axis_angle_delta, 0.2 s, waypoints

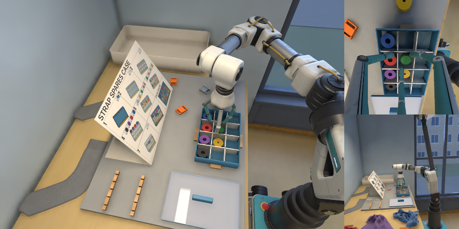R 404 -198 63, 0 0 -100, -87 50 0, 51, tips 0 -31 199, 27 17 199, -28 16 199. Base. Camera 464 353 816, 14 -60 -79, -98 -18 -3

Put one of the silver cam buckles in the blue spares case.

position: -0.1 -0.5 0.8; rotation: 0.06 0.06 -1.00 1.0; gripper: 4.6; thumb: 0.0 0.2 0.0; index: -0.2 -0.2 0.0; middle: 0.2 -0.1 0.0
base: 0.0 0.0 0.0
